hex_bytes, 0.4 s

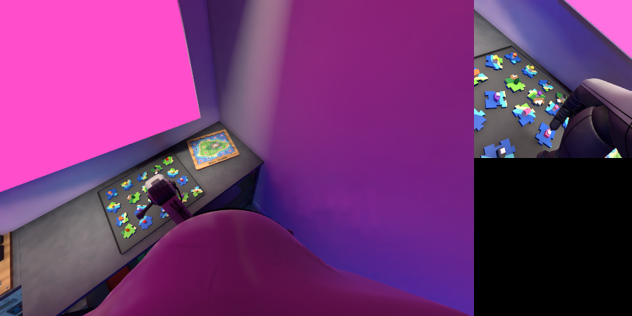R -351 724 298, -3 100 3, -69 -4 72, 23, tips 20 27 149, 20 85 150, 8 53 90, -13 48 80. Base. Head -7 55. Camera 862, 0 82 58, 100 0 0

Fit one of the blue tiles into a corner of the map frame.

7FC7FB804800800800CD3800800800800800800800800800800800800C38800803800800
